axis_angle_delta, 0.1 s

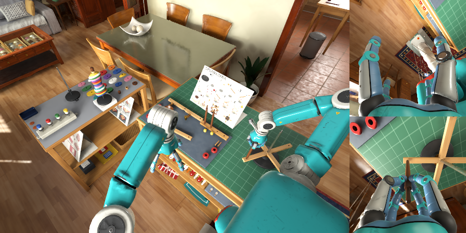R 228 -477 221, 1 -2 -100, -97 -25 0, 8, tips 0 -11 123, 12 0 123, 0 10 124, -10 0 123. L 418 -14 493, 0 0 -100, -1 -100 0, 126, tips 0 73 123, 73 0 123, 0 -73 123, -73 0 123. Base. Camera 144 225 1133, 45 -47 -76, -74 -67 -2

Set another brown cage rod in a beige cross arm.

right position: 0.0 0.0 -0.2; gripper: 0.0; thumb: 0.1 1.4 -0.8; index: -1.9 0.0 -1.1; middle: 0.2 -2.1 -1.3; ring: 1.8 0.0 -1.1
base: 0.0 0.0 0.0
